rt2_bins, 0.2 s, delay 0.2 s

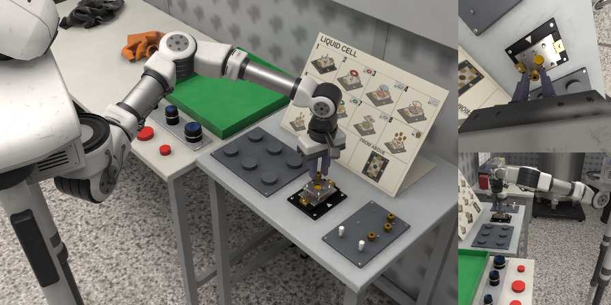R 791 -35 70, 0 0 -100, -100 2 0, 23. Base. Camera 188 -878 1006, 30 70 -64, 91 -42 -4

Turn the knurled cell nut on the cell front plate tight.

0 128 128 128 128 128 154 235 128 128 128
